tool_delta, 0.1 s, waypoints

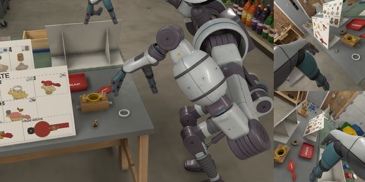R -173 568 1472, 0 100 0, -100 0 -1, 83, tips 21 -14 152, 22 125 154, 8 54 93. L -2 659 1010, 0 100 0, 100 0 1, 119, tips 21 14 152, 30 -130 154, 6 -130 154. Base. Camera 925, 0 55 83, 100 0 0

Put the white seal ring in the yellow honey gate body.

R500500500500500500501t500500500i500504498m500500500 L500500500500500500500 B476570500
